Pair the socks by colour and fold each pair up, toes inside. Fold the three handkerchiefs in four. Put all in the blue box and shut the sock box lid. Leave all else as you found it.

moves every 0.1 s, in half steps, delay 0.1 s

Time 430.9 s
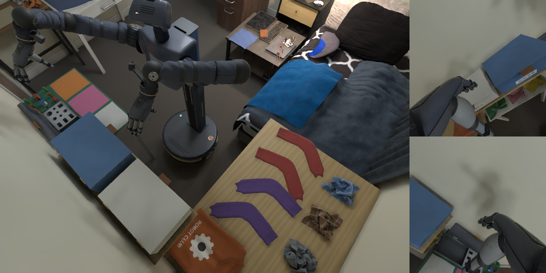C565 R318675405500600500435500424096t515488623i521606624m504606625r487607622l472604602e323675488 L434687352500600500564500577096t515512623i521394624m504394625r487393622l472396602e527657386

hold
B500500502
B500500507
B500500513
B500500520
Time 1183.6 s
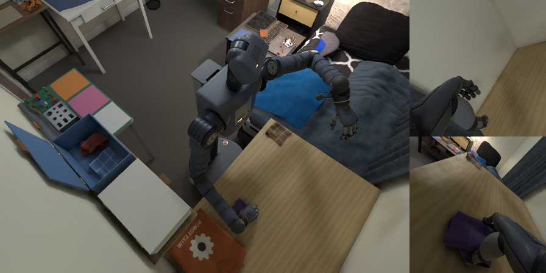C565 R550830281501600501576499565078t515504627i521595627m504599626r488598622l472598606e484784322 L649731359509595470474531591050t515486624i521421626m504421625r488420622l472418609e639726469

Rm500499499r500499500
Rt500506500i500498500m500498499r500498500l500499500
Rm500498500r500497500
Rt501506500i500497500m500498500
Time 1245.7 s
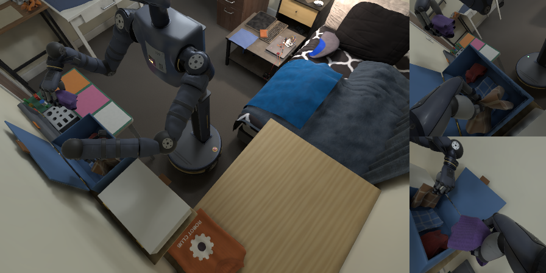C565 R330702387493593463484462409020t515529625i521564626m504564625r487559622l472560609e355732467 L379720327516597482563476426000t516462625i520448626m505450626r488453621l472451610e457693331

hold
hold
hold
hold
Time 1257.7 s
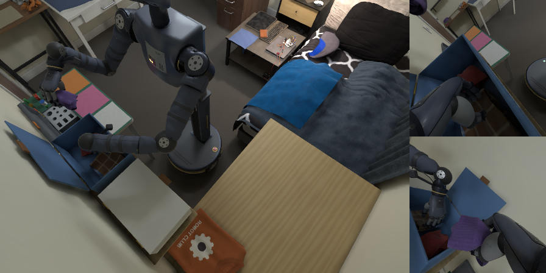C565 R330702387493593463484462409020t515529625i521564626m504564625r487559622l472560609e355732467 L369750348516598486573479435028t515475624i521432625m504432625r488431621l473429609e455701335

L506514511
L503514508
L502514507
L502514507
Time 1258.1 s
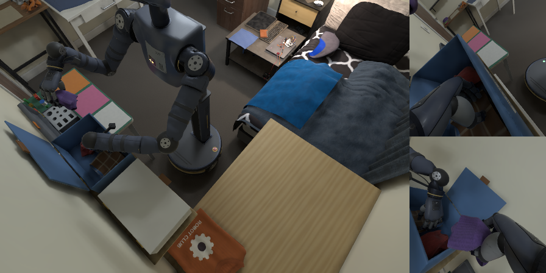C565 R330702387493593463484462409020t515529625i521564626m504564625r487559622l472560609e355732467 L370753350516598486573479435028t515475624i521432625m504432625r488431621l473429609e457703336

L502514504
L502512501
L502510501
L502506501
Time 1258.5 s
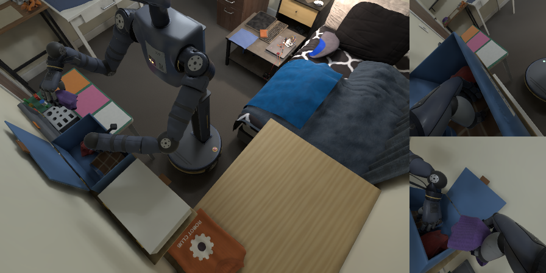C565 R330702387493593463484462409020t515529625i521564626m504564625r487559622l472560609e355732467 L370756351516598486573479435028t515475624i521432625m504432625r488431621l473429609e457704336

Li500500501
L500494500
L500486500
L500478497
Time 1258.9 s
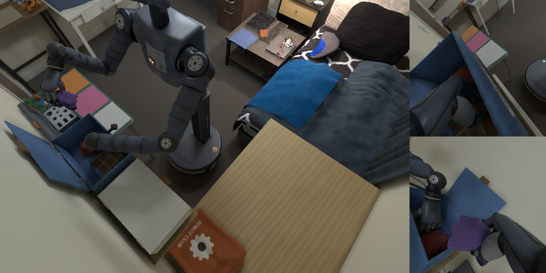C565 R330702387493593463484462409020t515529625i521564626m504564625r487559622l472560609e355732467 L370756351516598486573479435028t515475624i521432626m504432625r488431621l473429609e457704336

L500474497
L500470497
L500468497
L500466494
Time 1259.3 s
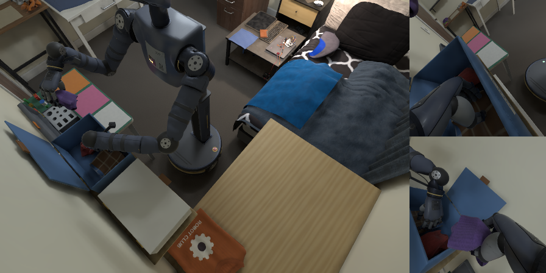C565 R330702387493593463484462409020t515529625i521564626m504564625r487559622l472560609e355732467 L370751351516598486573479435028t515475624i521432626m504432625r488431621l473429609e457702335

L499466492
L501466490
L500466487
L499468486
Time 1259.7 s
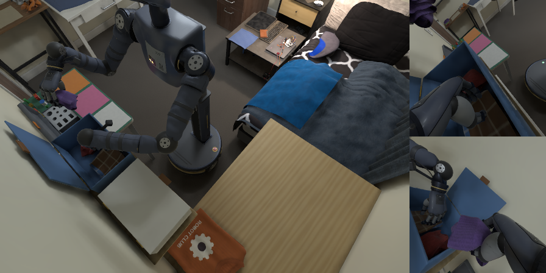C565 R330702387493593463484462409020t515529625i521564626m504564625r487559622l472560609e355732467 L370742349516598486573479435028t515475624i521432626m504432625r488431621l473429609e456698334

L500470484
L499474483
L499476483
L500480487
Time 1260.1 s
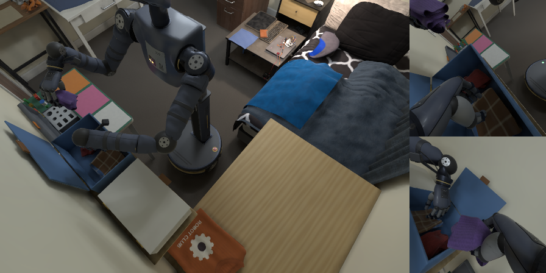C565 R330702387493593463484462409020t515529625i521564626m504564625r487559622l472560609e355732467 L370736345516598486573479435028t515475624i521432626m504432625r488431621l473429609e455695333

L501484490
L500492494
hold
hold
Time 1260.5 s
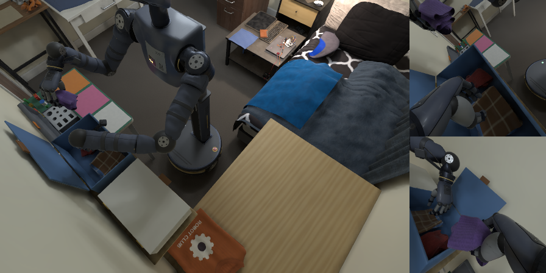C565 R330702387493593463484462409020t515529625i521564626m504564625r487559622l472560609e355732467 L370733343516598486573479435028t515475624i521432626m504432625r488431621l473429609e455694332

hold
R500498500500498500500 L501490498500498503500t500508500i500492499m500492500r500492500l500492500
R500498500500496500500 L505480497502496504500t500511500i500489499m500489500r500489500l500489500
R501500498503496500500 L507474495503496503500i500491500
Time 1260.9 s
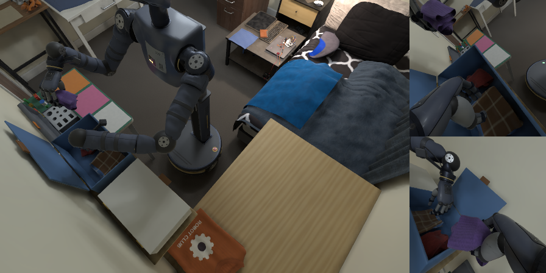C565 R330702387494593463486462409020t515529625i521564626m504564625r487559622l472560609e355732467 L370731343514598487574480436042t515481624i521425625m504425625r488424622l473422609e456693332

R503500497503496500500 L508472494502496501500
R503498497500494500500 L508470494502496501500e512482489
R503498497500494500500 L509468492503494503500
R504500495500494500500 L511466491503494503500
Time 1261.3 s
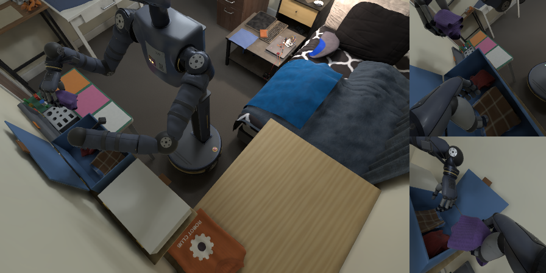C565 R330702387495593463489463408020t515529625i521564626m504564625r487559622l472560609e354731467 L371726342514598488576482438050t515486624i521421626m504421625r488420621l473418609e458691330

R505500494503494500500 L513466490503494505500
R507500492503494500500 L515464489503494505500
R508498491501494498500 L516466487503492503500
R508498488501492498500 L517466486503492503500
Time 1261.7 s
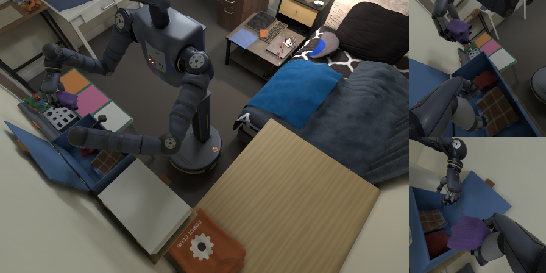C565 R332702385497594465493465407020t515529625i521564626m504564625r487559622l472560609e353730466 L374718339511599491580486441050t515486624i521421626m504421625r488420621l473418609e462689328

R508500488502492501500 L519466484503492505500
R510500488504490501500 L523468483505490507500
R513500485504486501500e496490480 L527470481505484507500
R515500479504482501500e497490476 L534470479503482508500
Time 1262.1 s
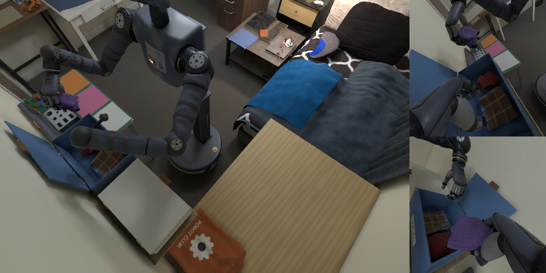C565 R334702383499594467500467406020t516529625i521564626m504564625r487559622l472560609e352729463 L379711336507600495585491448050t515486624i521421626m504421625r488420621l473418609e467687326

R519502474506480500500 L540470479504480511500
R522504471507480501500 L545470475504478511500
R525506468506480502500 L548472475505478510500
R527504465506480502500 L551472475506480511500
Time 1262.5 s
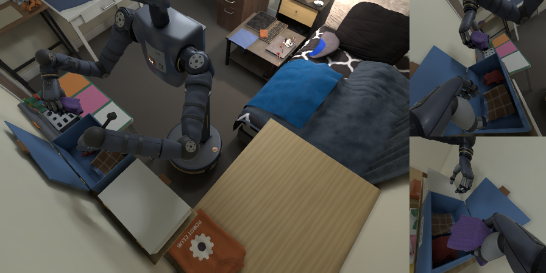C565 R339704376504596472517472406020t516529625i521564626m504564625r487559622l472560609e350725456 L388704330499600499593501464050t515486624i521421626m504421625r488420621l473418609e483687322

R528506464507480501500 L552474476505480512500
R531508461507480501500 L552478479504478511500
R531508461507480501500 L548480481504478511500
R531508461506480502500 L544484482505478510500
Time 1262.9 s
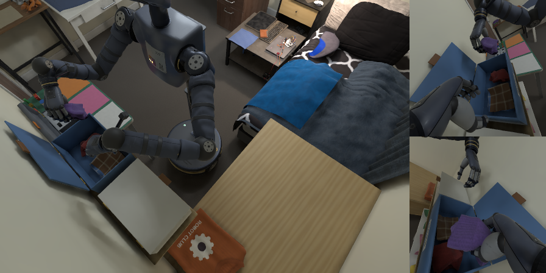C565 R345705369506597477530477407020t516529625i521564626m504564625r487559622l472560609e350723451 L398699326491600501597509477050t515486624i521421626m504421625r488420621l473418609e494688322

R530510459506480502500t499503499 L539488486503480508500
R531510458506478502500 L535490490501482508500
R533512455505478504500 L532490490501484508500
R535514453505480504500e495474472 L531492492502484507500e549488510
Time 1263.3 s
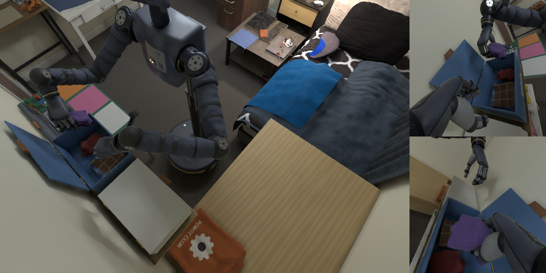C565 R352707360508598484545482412019t516529625i521564626m504564625r487559622l472560609e351719443 L406696323483599500598517492050t515486624i521421626m504421625r488420621l473418609e507687324

R535514451505480504500e485466477 L529494494500484506500
R532516454505478504500e490466475 L528494495500484506500
R532520456506478502500e495468472 L527494497500486506500
R530522459506480502500e497468473 L524496497499486507500
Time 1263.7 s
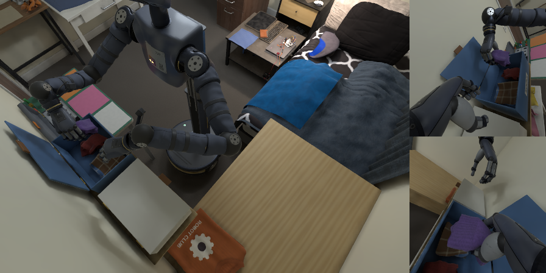C565 R360712348507599490561488422019t516530625i521564626m504564625r487559622l472560609e349710435 L413695322478598498597522505050t515486624i521421626m504421625r488420621l473418609e520685327

R526522464505482504500e497468476 L523498498499486507500
R522524469503484503500e499472480 L520496499500488506500
R519528474503488503500 L518498500500490506500
R515536479503492505500 L516498500499492504500
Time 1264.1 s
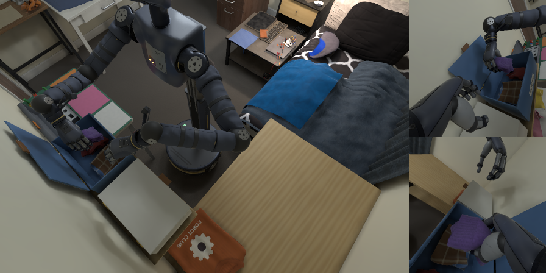C565 R365717342506600494569492428019t516530625i521564626m504564625r487559622l472560609e349705431 L417694321474596496595527514050t515486624i521421626m504421625r488420621l473418609e526683329

R514540480503494505500 L516498500500494503500
R512544484503494503500 L514498499500494503500
R510544485503494503500 L511498499499494504500
R508544491502496504500 L510500501499496504500
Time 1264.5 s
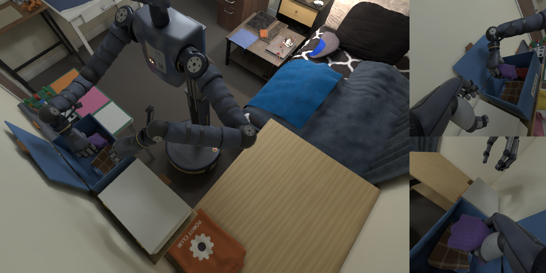C565 R367726338503600497573496432019t516530625i521564626m504564625r487559622l472560609e352705427 L420694321471596494594529519050t515486624i521421626m504421625r488420621l473418609e531681332

R505540494502496504500 L507500501500496503500
R503538497503498503500
R501536498
R501534498502500501500
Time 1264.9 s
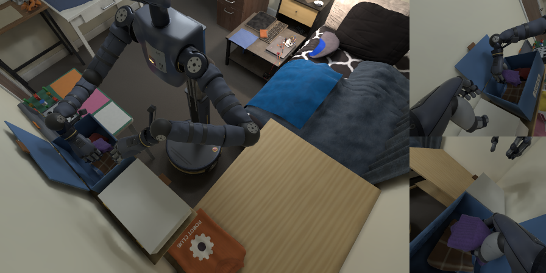C565 R368736336501600499575499434019t516530625i521564626m504564625r487559622l472560609e355708426 L421694321470595493593531521050t515486624i521421626m504421625r488420621l473418609e534680333

R501532498502500504500 L500500500
R503528500
R502526501
R502524501502500501500
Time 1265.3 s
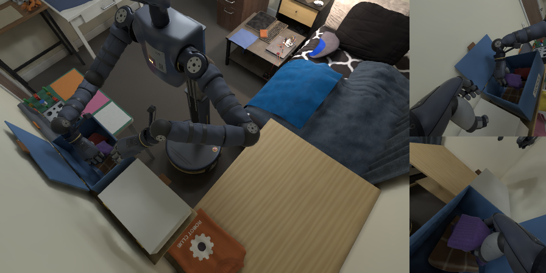C565 R369742336499600500575501434019t516530625i521564626m504564625r487559622l472560609e356709426 L421694320470595493593531521050t515486624i521421626m504421625r488420621l473418609e534680333

R500520500
R498512499
hold
hold
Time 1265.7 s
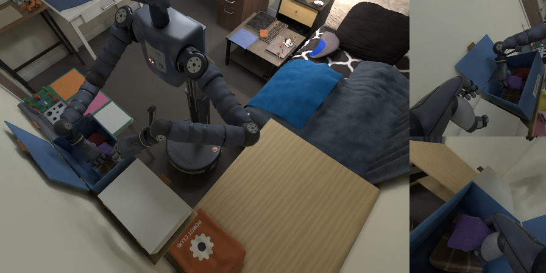C565 R369745336498600501575502434019t516530625i521564626m504564625r487559622l472560609e357711426 L421694320470595493593531521050t515486624i521421626m504421625r488420621l473418609e534680333

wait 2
R502504501
R500512500
R500518500
R503520500
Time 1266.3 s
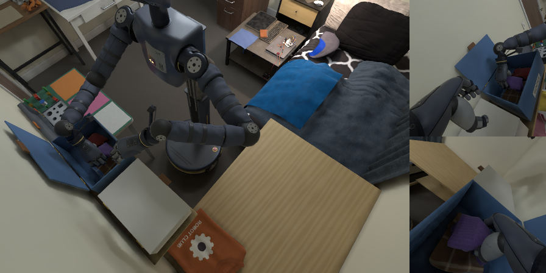C565 R369747336498600501575502433019t516530625i521564626m504564625r487559622l472560609e357711426 L421694320470595493593531521050t515486624i521421626m504421625r488420621l473418609e534680333

R503518500
R500514500
R500506500t499501500i500500499m500501500r500501500l500502500
Rt499498500i500502500m500503500r500506500l500507500
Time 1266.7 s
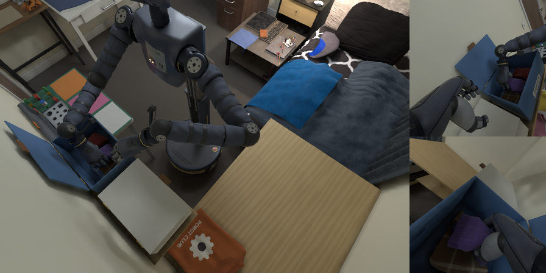C565 R369751336499600501575502433019t516530625i521564626m504564625r487559622l472560609e358712426 L421694320470595493593531521050t515486624i521421626m504421625r488420621l473418609e534680333

Rt499497500i500504500m500504500r500509500l500508500
Rt499497500r500508500l500508500
hold
Rt500499499i500501499r500501500
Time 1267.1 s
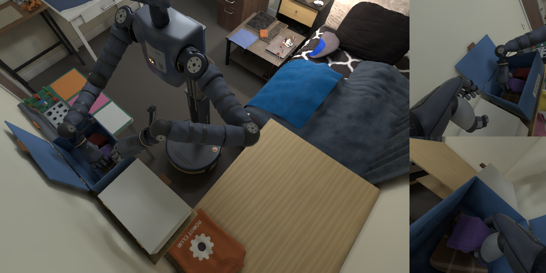C565 R369751336498600501575502434028t515525625i521568626m504568625r487569622l472570610e359712426 L421694320470595493593531521050t515486624i521421626m504421625r488420621l473418609e534680333

Ri500501500
Rt500497499i500503500m500503500r500503500l500503500
Rt500496500
R500498500t500494500i500504500m500505500r500505500l500505500
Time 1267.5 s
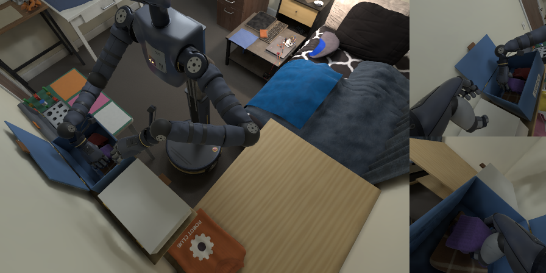C565 R369751336498600501575502434032t515523624i521570625m504570625r487570622l472572610e359712426 L421694320470595493593531521050t515486624i521421626m504421625r488420621l473418609e534680333

Ri500504500m500504500r500504500l500505500
Rm500503500
hold
Rt500497500i500504500m500504500r500504499l500504500
R500498500
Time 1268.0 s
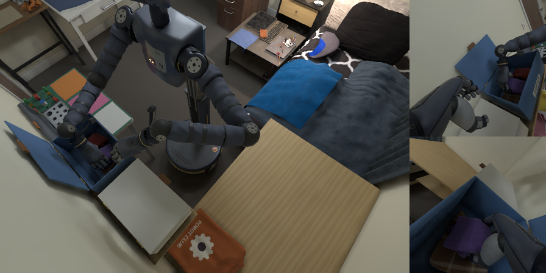C565 R369751336498600501575502434042t515518624i521575625m504575625r487575622l472578610e359712426 L421694320470595493593531521050t515486624i521421626m504421625r488420621l473418609e534680333

hold
hold
Rt500496500i500504500m500504500r500504500l500503500
hold
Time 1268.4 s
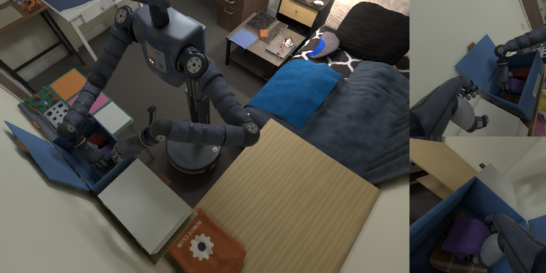C565 R369750336498600501575502434048t515515624i521578625m504578625r487579621l472581610e359712426 L421694320470595493593531521050t515486624i521421626m504421625r488420621l473418609e534680333

R499498502
hold
Rt500496500i500503500m500504500r500503500l500504500
Ri500504500r500504500l500503500
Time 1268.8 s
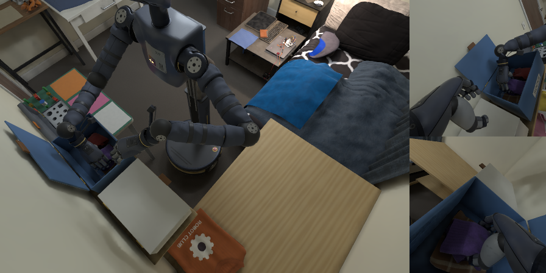C565 R369750336498600501575502434055t515512624i521582625m504582625r487582621l472584610e358712426 L421694320470595493593531521050t515486624i521421626m504421625r488420621l473418609e534680333

R500498500l500502500
hold
Rt500497500i500503500m500503500r500503500l500503499
Rt500496500m500504500l500504499
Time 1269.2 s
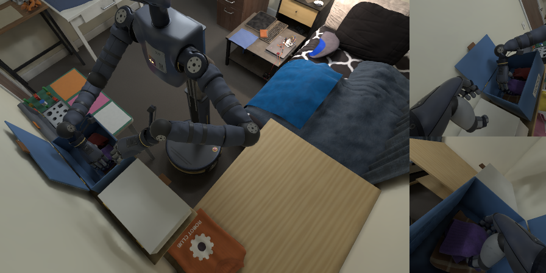C565 R369750336498600501575502434062t515508624i521586625m504585625r487586621l472588610e358712426 L421694320470595493593531521050t515486624i521421626m504421625r488420621l473418609e534680333

Rm500503500l500503499
hold
R502498501t500497500i500503500m500503500r501504500l500502499
Rt500497500i500504500m500504500l500503499
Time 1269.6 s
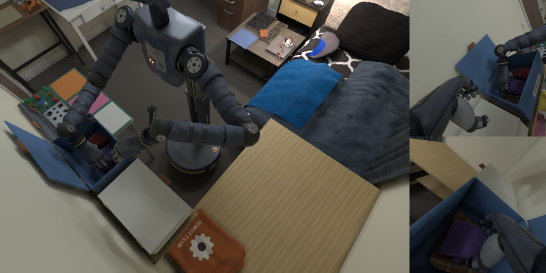C565 R369750336498600501575502434069t515505624i521588625m504589625r487589621l472591608e358712426 L421694320470595493593531521050t515486624i521421626m504421625r488420621l473418609e534680333

Rm500503500
Rr500501500
Rt500497500i499503500m500503500r500503500l500502499
Rt501496500i499504500r500504500l500503499
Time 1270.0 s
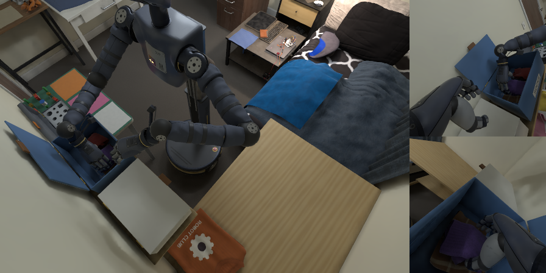C565 R369750336498600501575502434077t514501624i521593625m504593625r488593621l472594607e358712426 L421694320470595493593531521050t515486624i521421626m504421625r488420621l473418609e534680333

R500498500i500503500m500503500
hold
Rt500497500i500503500m500503500r500503500l500503499
Rt500496500i500504500m500504500r500504500l500503499
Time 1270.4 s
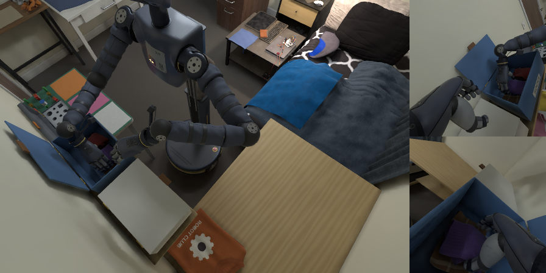C565 R369749336498600501575502434084t515497624i521596625m504596625r488597621l472598606e358712426 L421694320470595493593531521050t515486624i521421626m504421625r488420621l473418609e534680333

R500498500m500503500
hold
Rt500497500i500503500m500503500r500503500l500503499
Rt500497500i500503500m500504500r500504500
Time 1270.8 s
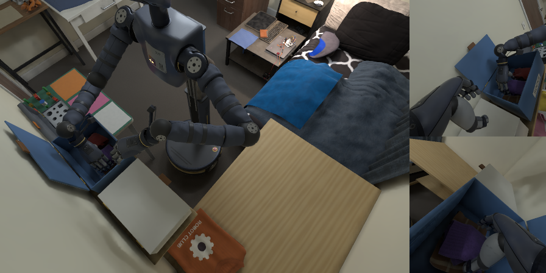C565 R369749336498600501575502434090t515494624i521600625m504599625r488600621l472600605e358712426 L421694320470595493593531521050t515486624i521421626m504421625r488420621l473418609e534680333

hold
Rt500499500r500501500
Rt500497499i500503499m500503500r500503500l499504498
R499498502t500497499m500503500
Rr500503500
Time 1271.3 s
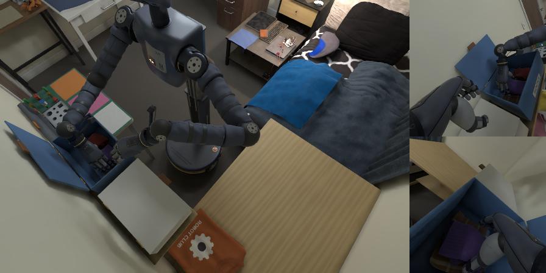C565 R369749336498600501575502434096t515490623i521604625m504605625r488605621l472602604e358712426 L421694320470595493593531521050t515486624i521421626m504421625r488420621l473418609e534680333

Rr500501500
hold
R500500500
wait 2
Rt500499499i500502499m500502499r500501500l500501499
Rt500497498i500503498m500504498r500503499l500504497
R500498500l500502498
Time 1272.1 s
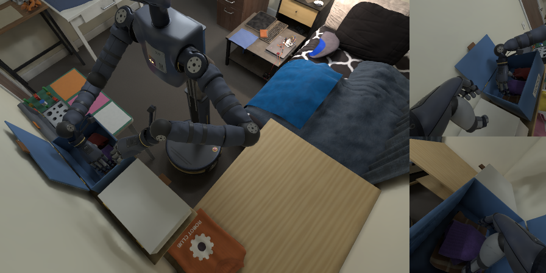C565 R369749336498600501575502434096t515488623i521605624m504606625r488607621l472604603e358712426 L421694320470595493593531521050t515486624i521421626m504421625r488420621l473418609e534680333

Ri500505498l500502499
hold
Rt500499500
Rl499503498
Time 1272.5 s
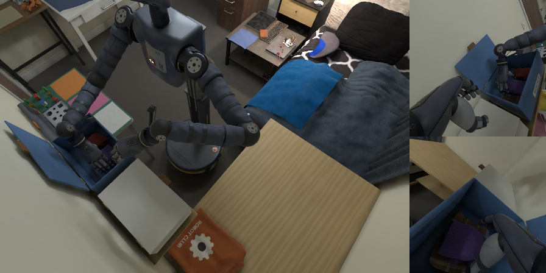C565 R369749336498600501575502434096t515485621i521606624m504610623r488610620l472605602e358712426 L421694320470595493593531521050t515486624i521421626m504421625r488420621l473418609e534680333

hold
Rl500502499
R502498501
R502490501i500502499
R499480502
R499472502
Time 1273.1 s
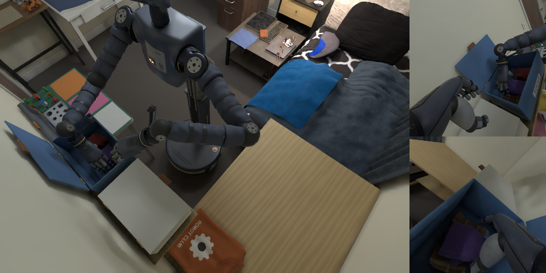C565 R369747336498600501575502434096t515485621i521606624m504610623r488610620l472607600e358711426 L421694320470595493593531521050t515486624i521421626m504421625r488420621l473418609e534680333

R499468502498500499500
R500464500i500504498
R500460500498500499500t500503502i500495501m500496502r500494501l500495503
R500458503498504496500t500511503i500487501m500488502r500487501l500489506
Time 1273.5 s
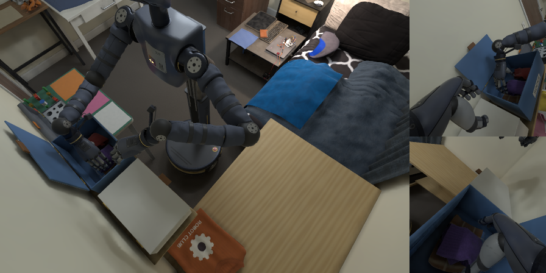C565 R369741336499600500575501434096t515485621i521606624m504610623r488610620l472607600e357710426 L421694320470595493593531521050t515486624i521421626m504421625r488420621l473418609e534680333

R499456504495508493500t500512503
R496450507492510493500t500509501i500492499m500488500r500487500l500495503
R495446512492512493500t500509500i500491499m500488500r500487500
R493446518492514491500t500512500i500496500m500488500r500494500l500495502
